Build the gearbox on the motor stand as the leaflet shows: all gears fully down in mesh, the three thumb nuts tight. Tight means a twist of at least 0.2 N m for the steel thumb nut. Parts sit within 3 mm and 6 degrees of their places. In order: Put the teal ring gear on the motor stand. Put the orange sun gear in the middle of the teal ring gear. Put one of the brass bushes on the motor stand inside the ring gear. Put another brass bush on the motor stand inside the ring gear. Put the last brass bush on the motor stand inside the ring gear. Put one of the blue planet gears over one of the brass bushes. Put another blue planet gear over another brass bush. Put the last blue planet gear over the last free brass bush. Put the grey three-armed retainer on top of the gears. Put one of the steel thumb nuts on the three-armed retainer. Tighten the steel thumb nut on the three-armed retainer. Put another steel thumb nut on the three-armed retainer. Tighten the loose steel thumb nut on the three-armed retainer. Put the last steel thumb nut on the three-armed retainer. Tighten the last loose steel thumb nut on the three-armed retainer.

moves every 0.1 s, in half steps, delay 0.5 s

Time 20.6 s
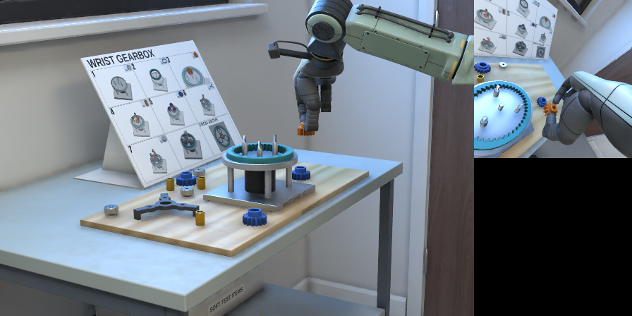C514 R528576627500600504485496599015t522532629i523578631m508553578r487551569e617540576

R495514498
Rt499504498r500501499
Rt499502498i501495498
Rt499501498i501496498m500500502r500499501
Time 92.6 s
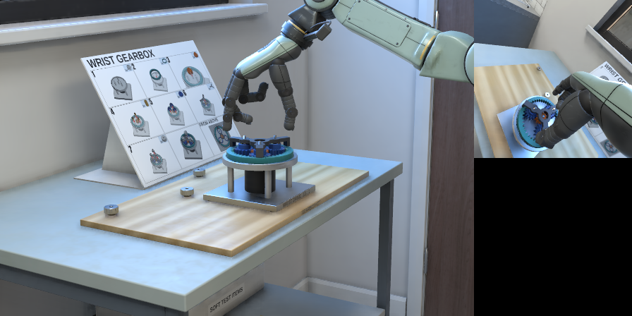C514 R509572618499600499400499502103t522492649i529623650m507606650r487548580e608540577

R493486498t500504501i501498499m500492500
R478478493t500508501i500495499m500489500
R449492482500496500500t500510501i500492499m500489500
R420514470500492500500t500510500i500491499m500490500
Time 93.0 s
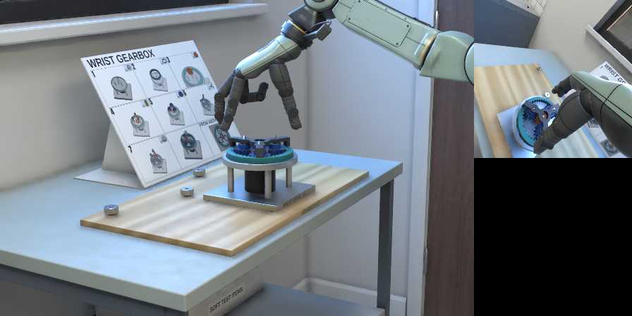C514 R509572618499600499400499502115t520487648i530620651m508625650r487548580e608540577

R401532464500490500500i500490500m500490500
R396542462501488502500t500505499i500490500m500489500
R393546461501486502500t500503498i500490500m500489500
R393546461501486502500t500506500i500489500m500489500
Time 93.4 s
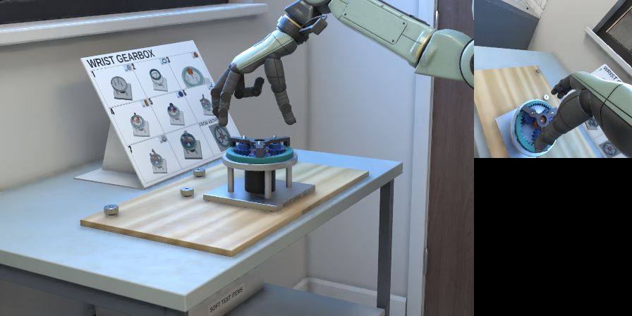C514 R503569616499600499400499501101t520494648i531614650m508614650r487548580e604540579

R396546462499488504500t500509500i500489500m501489500
R396546462499488504500t500510500i500489500m501489500
R400544462501488504500t500511500i500490500m500494500
R405540465501488504500t500511500i500495500m500495500
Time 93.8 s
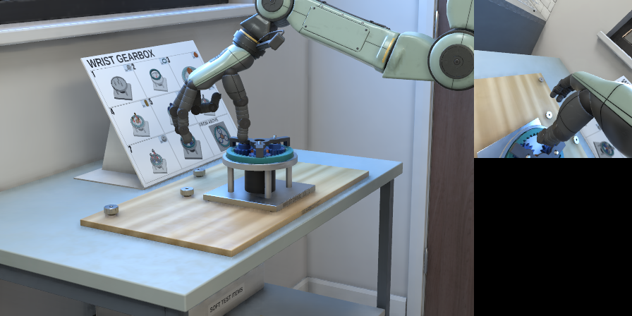C514 R481578608500600499400500492079t520503649i531601650m508601650r487548580e589539585

R419534469499490504500t500511500i500497500m500497500
R432528475499494504500t500510500m500497500
R452520483t500504499i500496499m500497499r500500499
R471512489501498502500t499500500i500499500m500499500r499500500
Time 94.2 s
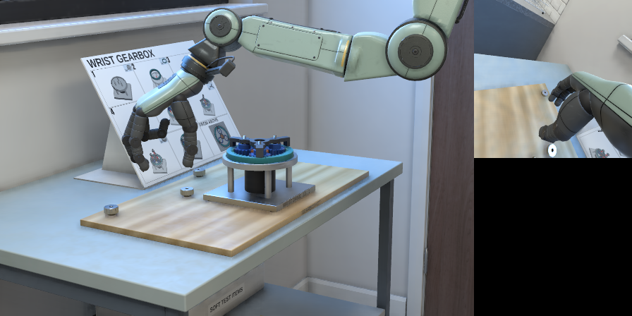C514 R458588599500600499402500483054t520514649i531588650m508588650r487548580e571534588

R486506496t500502500r499500500
R496502499t500506499i500499500m500498500r500500499
Rt500501500i500501500m500501500r501500500
Rt500501500m500501500
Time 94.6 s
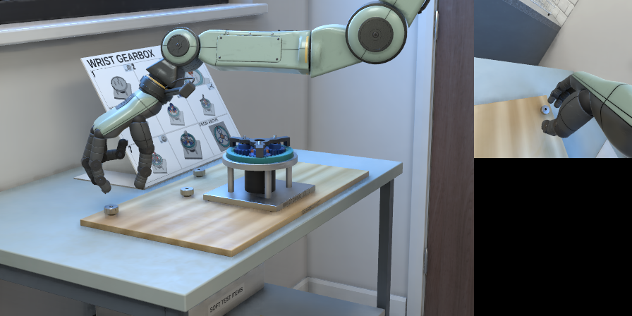C514 R443595594499600499403499477039t520526649i531584650m508584649r487548580e556527589

Ri500501500r500500501
hold
hold
R498506501501498502500
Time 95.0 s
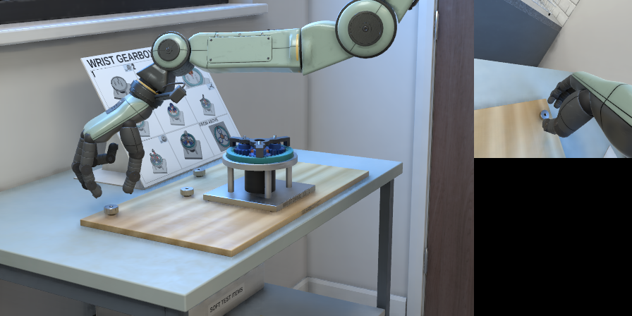C514 R442595593499600500403499477035t520529648i531583650m508583649r486548579e554526589

R498514501501494502500
R498522501500494500500
R498528501
R498528501
R500524500
R502516499
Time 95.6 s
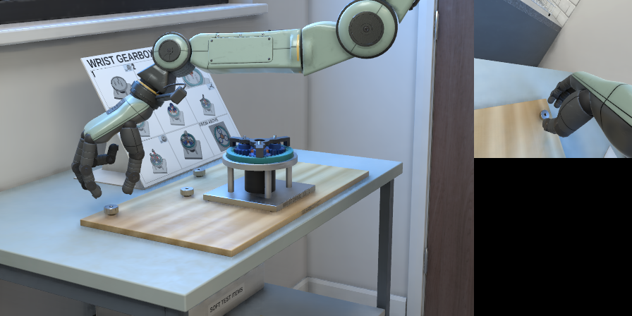C514 R441596593498600500403498476037t520528649i531584650m508584650r487548580e554526589

R502510499
hold
hold
hold
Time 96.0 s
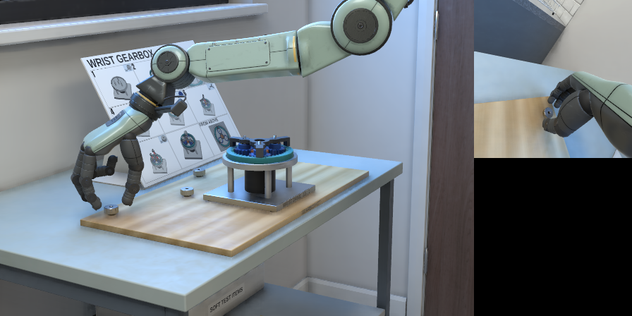C514 R441602593498600500404498474037t520528649i531584650m508584650r487548580e551524590

R500500500500498500500t500501500i500499500m500499500
Rt500505500i500496500m500496500
R501500502
Rt500504500i500496500m500496500
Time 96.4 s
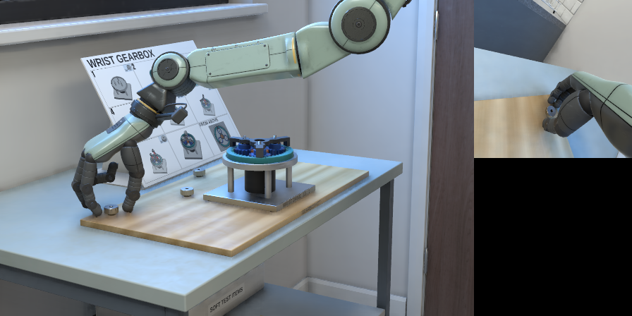C514 R441604593498600500404498474037t520528649i531584650m508584650r487548580e551524590

Rt500504500i500496500m500496500
Ri500496500m500496500
Rt500504500i500496500m500495500
Rt499503500i500496500m500495500
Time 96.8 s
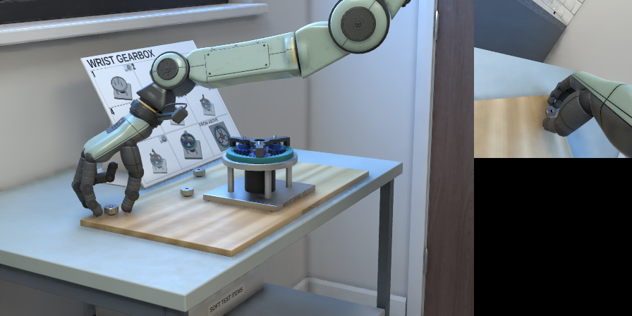C514 R441604593498600500404498473030t520532649i531581650m508581650r487548580e551524590

Rt499504500i500496500m500495500
Rt500502500i500499500m500499500
Rt501508498i499498499m500498499r500500498
Rt501513496i499495498m499495497r500500496
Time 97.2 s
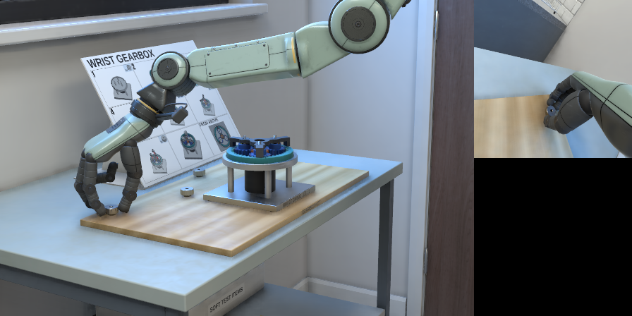C514 R441604593498600500404498473021t520536649i531576650m508576650r487548580e551524590

R500500500t502515495i499494498m499494497
R500490500t501515496i499492498m499492497r500500496e500490500
R500472500t501514496r500500497e500474500
R500460500r500500497e500462500
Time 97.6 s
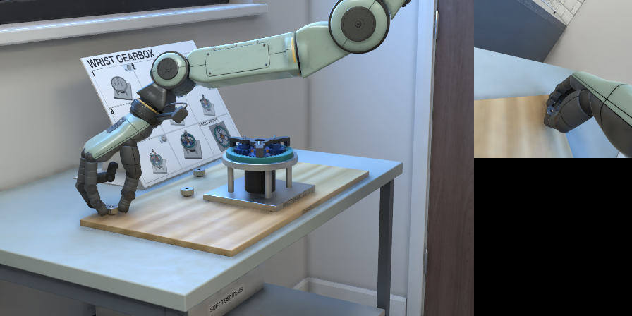C514 R441604593498600500404498473019t520537649i531575650m508575650r487548579e551524590

R500458500r500501497e500460500
R500466500e500462500
R500480500r500501497e500476500
hold
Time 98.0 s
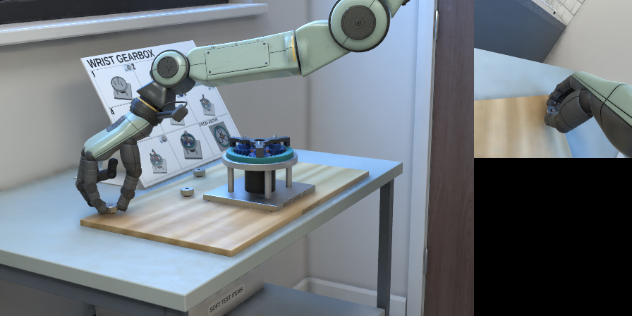C514 R441601593498600500404498473016t520539648i531575650m507574649r487548574e551522590

Rr500501497
hold
hold
R510494505r500502499
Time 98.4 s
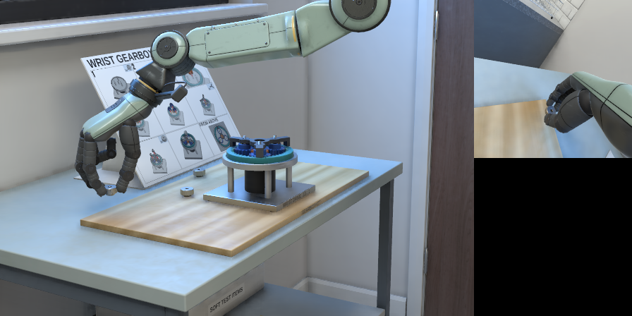C514 R441594593498600500404498473016t520539648i531575650m507574650r487549571e551514590

R523488511500498500500
R541482520500490500500
R560474528500480500500
R581464538498468501500
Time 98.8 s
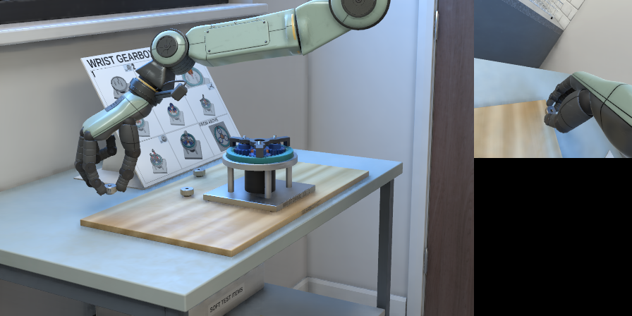C514 R441594593498600500404498473016t520538648i531575650m507574650r486550568e551514590

R594458546497456499500
R598456551499452498500
R600456550499450498500
R601458548499450496500
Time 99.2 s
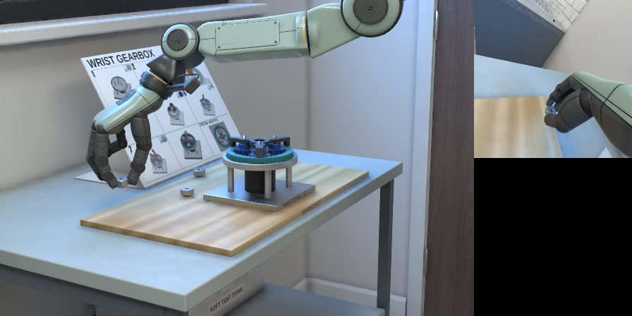C514 R450590597498600500406498465016t520539648i531575650m507574650r486552567e560519591

R600456550499450496500
R600458550499452496500
R595462548499454496500
R581478540501462496500
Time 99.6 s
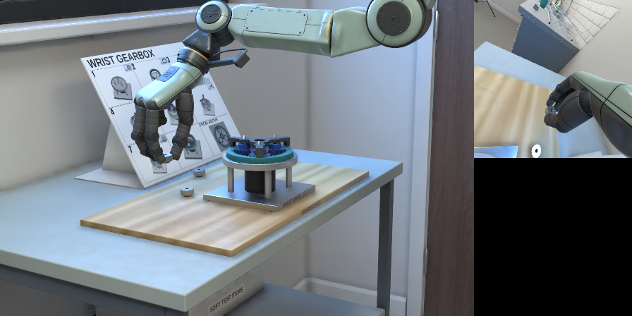C514 R471581608497600499423497436016t520538648i531574650m507574650r486552567e571523595

R564494531501472496500
R538508519499484496500
R516516509499492498500
R505512502
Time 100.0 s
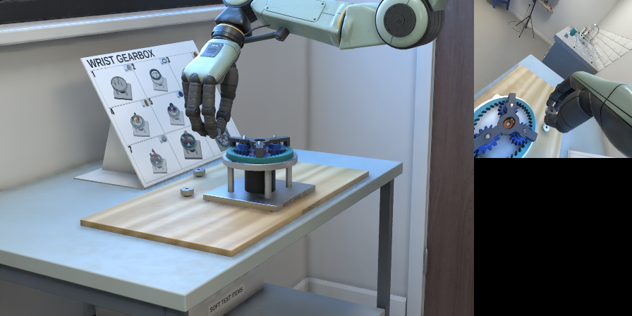C514 R493572618497600498451497413016t520539648i531574650m507574650r486552567e575524600

R501504502
hold
R500500500
hold
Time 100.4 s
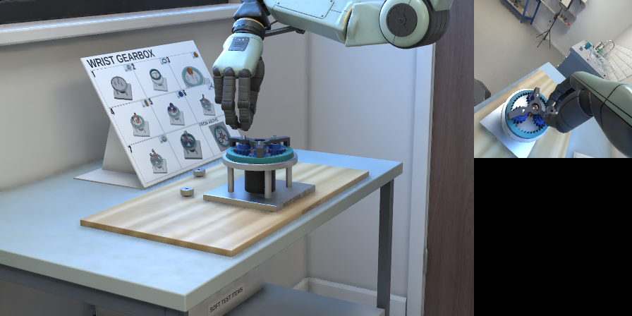C514 R502573623498600498463497407016t520539648i531574650m507574650r486552567e577524601

hold
R497500499501500497500t500514496i499492498
R497502499
R498504501
R500506500
R500506500
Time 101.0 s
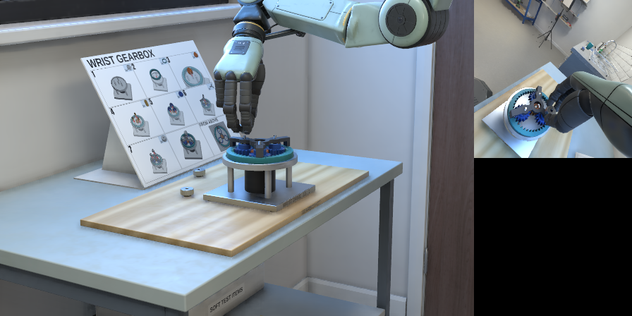C514 R502574623499600498464498407016t520539648i531574650m507574650r486552567e577524601

R500506500
R500504500
hold
hold
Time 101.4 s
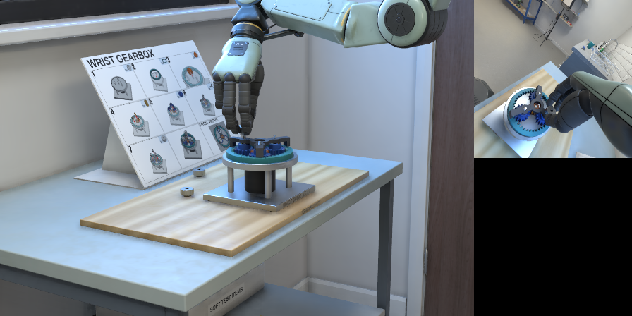C514 R502574623500600498464498407016t519538648i531574650m507574650r486552567e576523602

R499500498500512500500
R499500498500528500500t501513497m501494498
R500500500500556500500t501513496
R500502500500580500500t501512496i499494498m500495498
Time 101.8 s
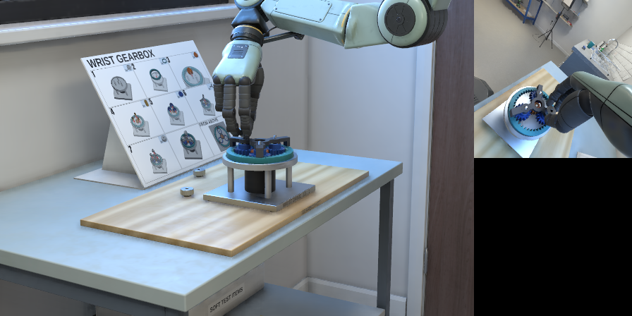C514 R502575623500600498464498407016t519538648i531574650m507573650r486552567e576524602

R502500499503588501500t501512497i499495498
R501500497503586501500
R499502498501580502500t502514497i498494498
R500500500501574502500t503514496m500494498
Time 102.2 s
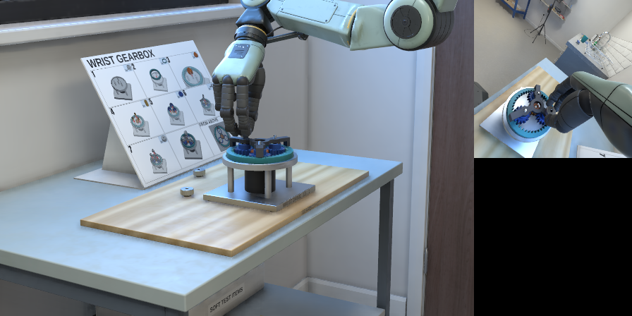C514 R502575623500600498443498418017t519538649i531573650m509573650r486552567e582526598

R500500500503570501500
R499500498503564501500
R499500498501558502500
R498502501501556502500
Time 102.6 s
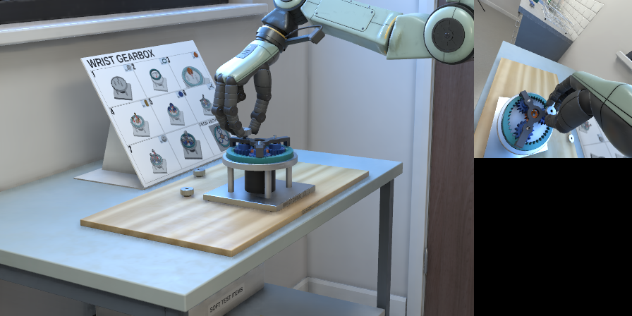C514 R502575623499600499405499468017t518537649i531573649m508574650r486552567e597530585

R498500501502554499500
R499500498502552499500
R497502499500552500500
R498500501500554500500
